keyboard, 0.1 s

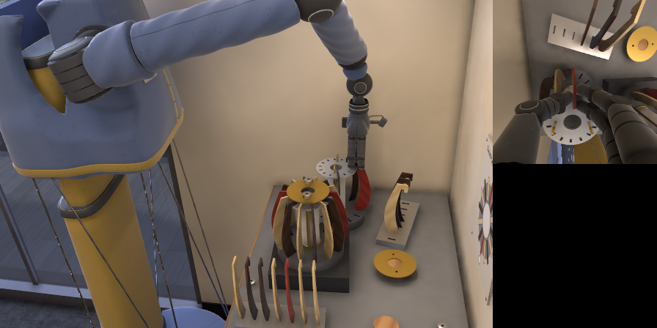R 274 852 1405, -2 100 -5, -27 -6 -96, 2, tips 0 -13 177, 15 11 178, -15 11 178. Base. Camera 1071, -5 51 86, 100 10 0

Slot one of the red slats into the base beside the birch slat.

> z5 thumb 0 -1 0 index 0 1 0 middle 0 1 0
